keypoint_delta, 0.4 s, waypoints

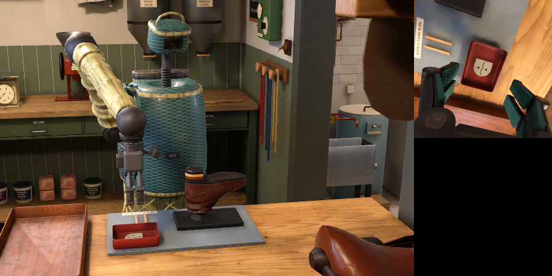R -218 609 1563, 0 100 -1, 17 -1 -98, 90. Camera 1629, 0 26 96, 100 0 0

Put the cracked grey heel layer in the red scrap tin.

R501488499498499502498501502
